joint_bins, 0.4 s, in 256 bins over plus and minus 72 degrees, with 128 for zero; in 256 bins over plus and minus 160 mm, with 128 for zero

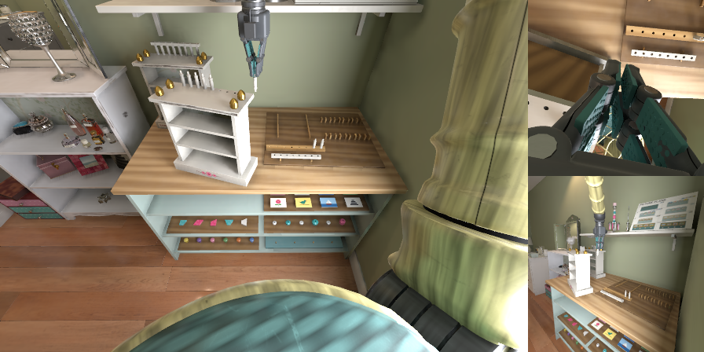R joints 151 22 16 88 -29 -71 53, 784 -308 358, -1 -1 -100, -62 -79 2, 4. Torso joints 516. Base. Camera 123 -34 614, 63 -29 -73, -42 -91 0

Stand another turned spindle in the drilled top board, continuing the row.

127 118 134 121 136 124 138 0 127 128 128 128
